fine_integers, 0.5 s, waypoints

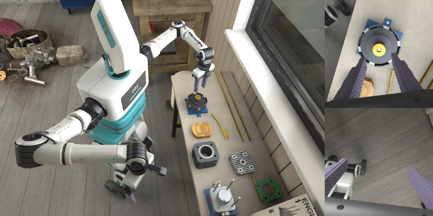R 382 -335 305, 0 0 -100, 0 -100 0, 128. L 354 374 184, 0 0 -100, 41 91 0, 52. Base. Camera 593 -576 1188, -29 55 -79, 88 47 1
38165,-33504,30539,31415,-4,4,12800,35392,37421,18375,6527,30717,21,5178,0,0,0

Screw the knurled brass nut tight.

done
